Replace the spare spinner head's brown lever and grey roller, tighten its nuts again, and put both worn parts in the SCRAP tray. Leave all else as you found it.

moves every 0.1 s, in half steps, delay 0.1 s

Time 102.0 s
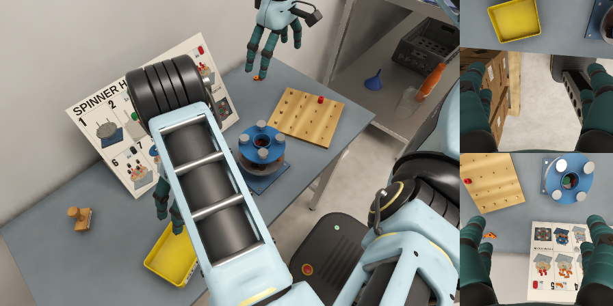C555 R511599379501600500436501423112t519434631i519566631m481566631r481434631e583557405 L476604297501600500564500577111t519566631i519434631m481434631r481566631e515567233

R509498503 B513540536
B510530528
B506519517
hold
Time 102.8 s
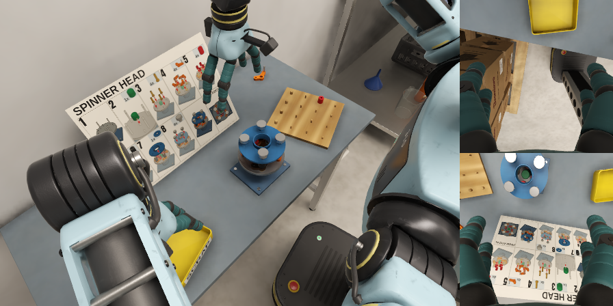C555 R496598365500600500443500418112t519434631i519566631m481566631r481434631e564557395 L468603279500600500558500582111t519566631i519434631m481434631r481566631e510566218

L497502494
hold
hold
hold
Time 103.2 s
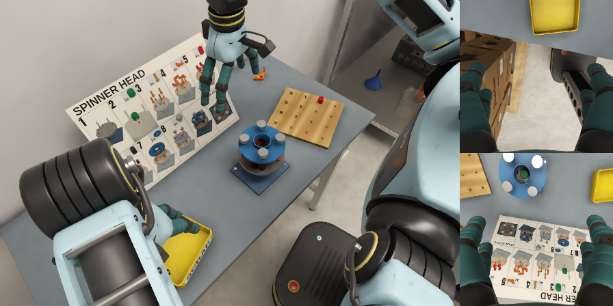C555 R495599364500600500443500418112t519434631i519566631m481566631r481434631e564557395 L467604278500600500558500582111t519566631i519434631m481434631r481566631e510567218

hold
hold
R502500500500502500500t500501500i500499500m500499500r500501500
R507504503500516500500t500512500i500488500m500488500r500512500
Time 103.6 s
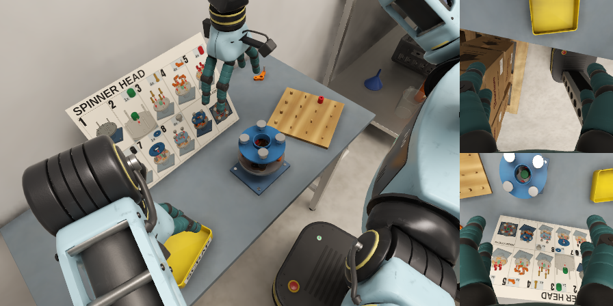C555 R495599364500600500443500418112t519434631i519566631m481566631r481434631e564557395 L467604278500600500558500582111t519566631i519434631m481434631r481566631e510567218

R511510506500534502500
R518522511500566502500t500511500i500489500m500489500r500511500
R526532512503596504500t500510499i500490499m500490499r500510499e524486520
R533542513502624502500t500511500i500489500m500489500r500511500e528480520
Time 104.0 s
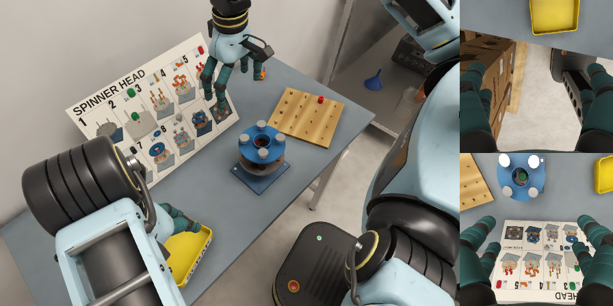C555 R497602365500600501422500437088t519448631i519553631m481553631r481447631e566557397 L467604278500600500558500582111t519566631i519434631m481434631r481566631e510567218

R538546510504638501500t500511500i500489500m500489500r500511500e531474513
R542548507504648501500t500512500i500489500m500489500r500511500e528474507
R541550503504650499500t500512500i500489500m500489500r500511500e524474500
R540550499504652499500t500512500i500489500m500489500r500511500e521474492
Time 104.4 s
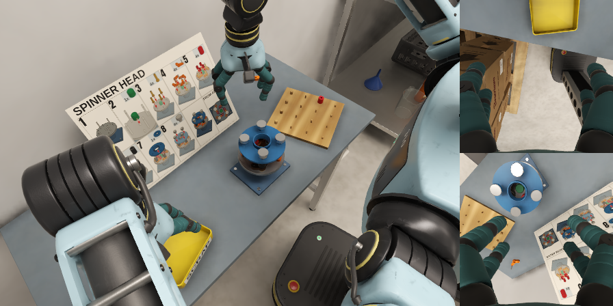C555 R502609366500600503400500508062t519462631i519540631m481540631r481460631e571552399 L467604278500600500558500582111t519566631i519434631m481434631r481566631e510567218

R540550495504652497500t500512500i500489500m500489500r500511500e516474485
R537550490504652497500t500507500i500488500m500488500r500512500e511476480
R534550486504652497500t500505500i500493500m500493500r500507500e502490487
R530548485503646495500t500504500i500494500m500494500r500506500e497500494
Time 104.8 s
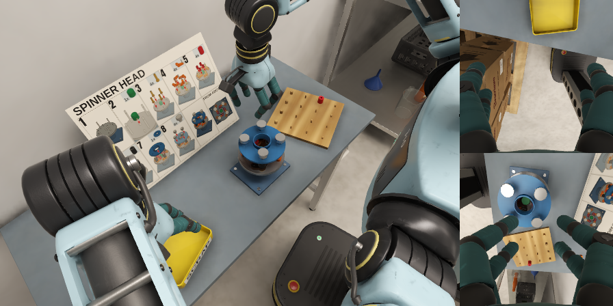C555 R508617365505600503437500578039t519473631i519528632m481528632r481472632e573548396 L467604278500600500558500582111t519566631i519434631m481434631r481566631e510567218

R524546486501638496500t500506499i500492498m500492498r500508498e491512506
R518536487501612496500t500518494i500473490m500473490r500527490e492510503
R512528490500584498500t500501500i500498500m500498500r500502500
R509516494500550498500t500496501
